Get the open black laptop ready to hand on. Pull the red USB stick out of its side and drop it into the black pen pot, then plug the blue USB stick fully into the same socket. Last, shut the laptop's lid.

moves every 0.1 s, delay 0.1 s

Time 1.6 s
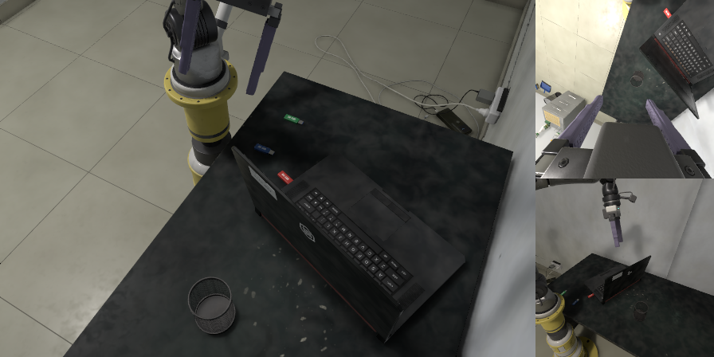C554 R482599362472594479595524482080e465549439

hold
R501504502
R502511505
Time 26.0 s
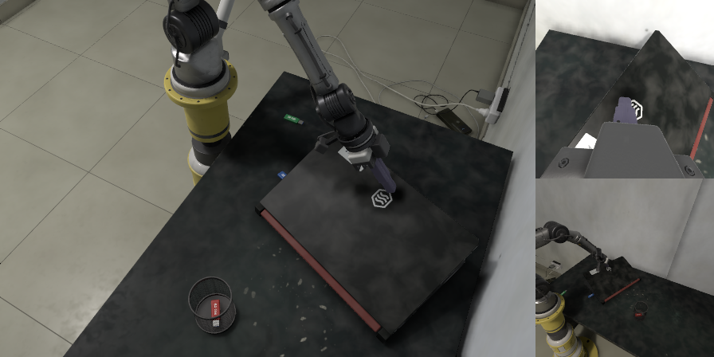C554 R565695383555581480466499406000e488591428

R504542510501498501500e512530495
R501535507501498501500e510523495
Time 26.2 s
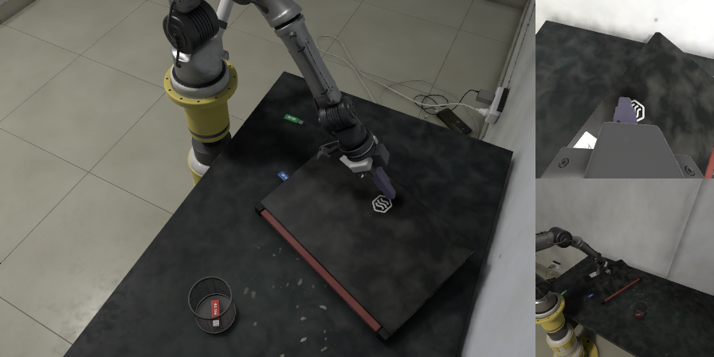C554 R566703385555581481467499406000e491598427

R500527505e509516494
R498521504e508510495
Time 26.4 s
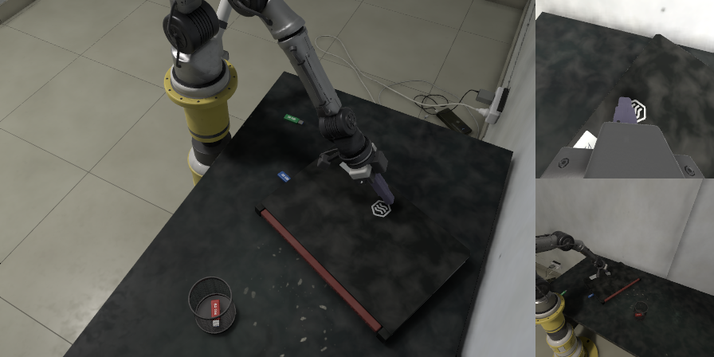C554 R567709385555581481468500405000e492603426

R498516503e506508496
R498511502e504505497
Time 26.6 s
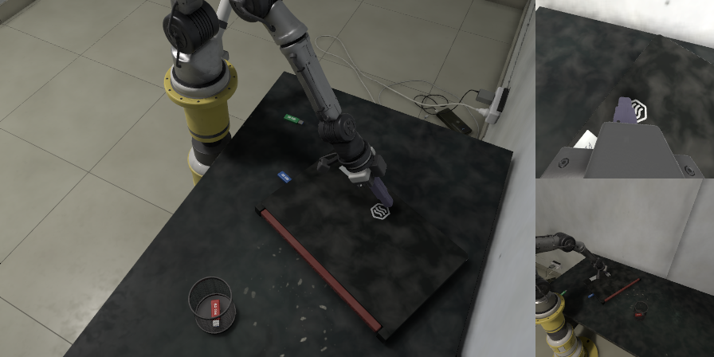C554 R567712386555581481469500405000e494606425

hold
hold
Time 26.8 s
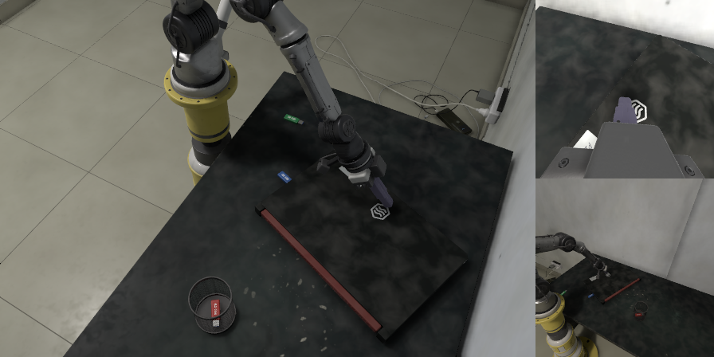C554 R567712386555581481469500405000e494606425

R497504503
R496495503
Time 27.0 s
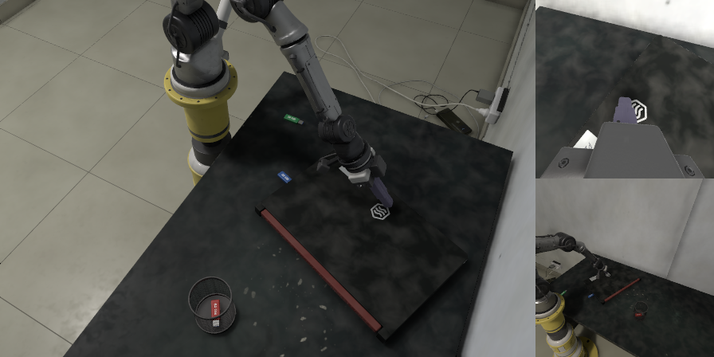C554 R567712386555581482469500405000e494606425

R494479504e501473499
R493462504500500500540
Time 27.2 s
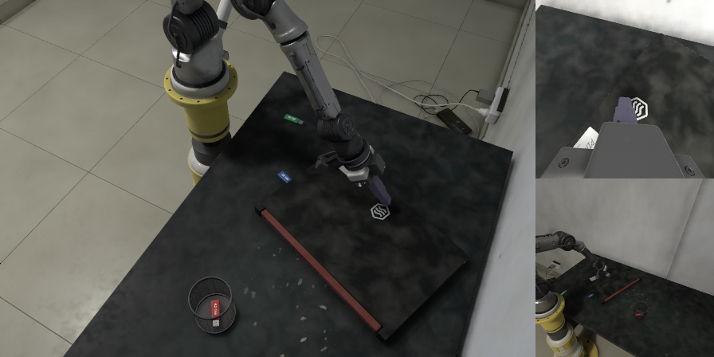C554 R566710387555582482469500405000e494604425

R484456509500500500540
R476455514500500500540
